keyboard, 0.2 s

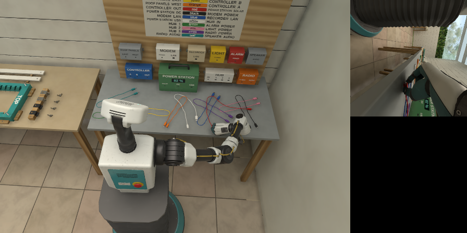R 280 1335 910, -33 63 70, -92 -3 -40, 1, tips 15 35 125, 16 57 127, 6 45 63, -10 42 56, -22 41 51. Base. Camera 2168, 1 80 60, 100 -1 0

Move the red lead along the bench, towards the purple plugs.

> w1 x1 thumb -1 -5 2 index -1 4 2
